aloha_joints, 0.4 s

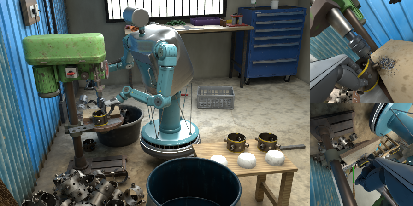R joints 1 42 21 95 -64 72 -22, 503 -370 164, 90 44 -6, -41 77 -49, 0, tips 12 52 119, 20 40 122, 2 54 128. L joints 33 7 -68 100 -36 -65 65, 472 -73 53, 28 -13 -95, -93 21 -30, 0, tips 14 -37 124, 21 -52 126, 4 -52 124. Torso joints 46. Base. Camera 1139 1700 897, -47 -79 -38, -85 52 -4
[0.571, 0.114, -1.193, 1.750, -0.622, -1.143, 1.139, 0.00, 0.014, -0.037, 0.124, 0.021, -0.052, 0.126, 0.004, -0.052, 0.124, 0.016, 0.731, 0.370, 1.650, -1.109, 1.252, -0.379, 0.00, 0.012, 0.052, 0.119, 0.020, 0.040, 0.122, 0.002, 0.054, 0.128, 0.046, 0.000, 0.000, 0.000]

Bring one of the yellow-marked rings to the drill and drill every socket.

[0.569, 0.115, -1.195, 1.752, -0.627, -1.144, 1.140, 0.00, 0.016, -0.048, 0.121, 0.021, -0.045, 0.123, 0.004, -0.049, 0.122, 0.038, 0.759, 0.369, 1.632, -1.106, 1.270, -0.384, 0.00, 0.019, 0.076, 0.103, 0.018, 0.022, 0.110, 0.006, 0.035, 0.116, 0.047, 0.000, 0.000, 0.000]
